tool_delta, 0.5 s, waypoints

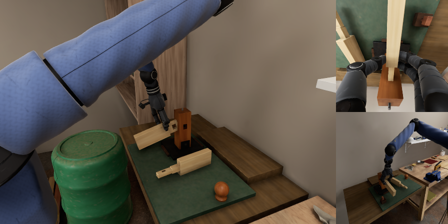R -31 451 947, 22 97 11, -39 -2 92, 24, tips 0 -24 176, 15 23 178, -15 23 178. Base. Camera 606, -1 38 93, 100 2 0

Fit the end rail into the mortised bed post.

R498500493499510500485t500521491i500481493m500481493 B500500500
